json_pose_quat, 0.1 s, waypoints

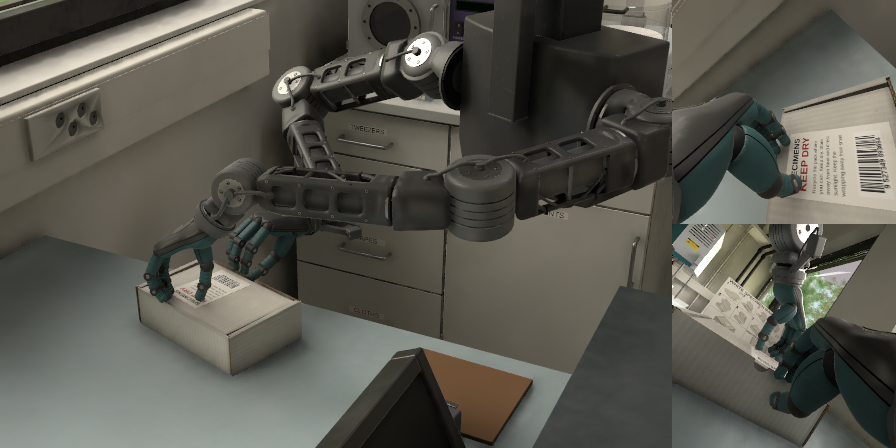R 508 -203 65, 74 5 -67, 67 6 74, 18, tips 15 30 124, 22 60 124, 4 66 127, -12 63 121. L 646 -176 85, 6 4 -100, -60 80 -1, 37, tips 16 -22 125, 21 -75 126, 4 -72 125, -12 -73 122. Base. Camera 1294 1048 859, -55 -71 -43, -79 62 -1
{"right": {"position": [0.508, -0.203, 0.065], "rotation": [0.279, 0.618, 0.674, 0.293], "gripper": 0.018, "thumb": [0.015, 0.030, 0.124], "index": [0.022, 0.060, 0.124], "middle": [0.004, 0.066, 0.127], "ring": [-0.012, 0.063, 0.121]}, "left": {"position": [0.646, -0.176, 0.085], "rotation": [0.036, -0.314, 0.949, 0.007], "gripper": 0.037, "thumb": [0.016, -0.022, 0.125], "index": [0.021, -0.075, 0.126], "middle": [0.004, -0.072, 0.125], "ring": [-0.012, -0.073, 0.122]}, "base": [0.000, 0.000, 0.000]}

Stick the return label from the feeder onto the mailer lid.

{"right": {"position": [0.506, -0.202, 0.052], "rotation": [0.269, 0.626, 0.675, 0.282], "gripper": 0.003, "thumb": [0.015, 0.031, 0.125], "index": [0.022, 0.079, 0.128], "middle": [0.005, 0.037, 0.111]}, "left": {"position": [0.621, -0.175, 0.080], "rotation": [0.034, -0.314, 0.949, 0.014], "gripper": 0.041, "thumb": [0.015, -0.020, 0.125], "index": [0.022, -0.078, 0.127], "middle": [0.004, -0.073, 0.125]}}
